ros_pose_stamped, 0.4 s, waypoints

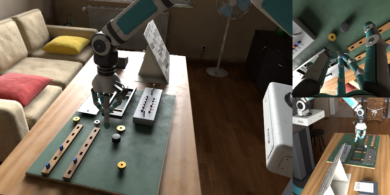R 669 52 108, 0 1 -100, 98 18 0, 3, tips 0 -8 145, 89 -30 145, 6 8 147, -6 9 147, -95 -31 143. Base. Camera 300 638 591, 30 -79 -53, -92 -38 5
pose: {position: {x: 0.6688, y: 0.0519, z: 0.1078}, orientation: {x: -0.639, y: -0.770, z: -0.003, w: 0.001}}
gripper: {position: 0.0035}
thumb: {thumb_x: 0.0000, thumb_y: -0.0080, thumb_z: 0.1455}
index: {index_x: 0.0894, index_y: -0.0295, index_z: 0.1451}
middle: {middle_x: 0.0062, middle_y: 0.0084, middle_z: 0.1474}
ring: {ring_x: -0.0064, ring_y: 0.0087, ring_z: 0.1472}
little: {little_x: -0.0951, little_y: -0.0311, little_z: 0.1431}
base: {forward: 0.0000, left: 0.0000, turn_left: 0.000}

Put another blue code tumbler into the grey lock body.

pose: {position: {x: 0.5777, y: -0.0806, z: 0.1072}, orientation: {x: -0.639, y: -0.769, z: 0.000, w: 0.002}}
gripper: {position: 0.0000}
thumb: {thumb_x: 0.0000, thumb_y: 0.0030, thumb_z: 0.1381}
index: {index_x: 0.0889, index_y: -0.0295, index_z: 0.1454}
middle: {middle_x: -0.0019, middle_y: -0.0020, middle_z: 0.1400}
ring: {ring_x: 0.0015, ring_y: -0.0015, ring_z: 0.1391}
little: {little_x: -0.0997, little_y: -0.0326, little_z: 0.1395}
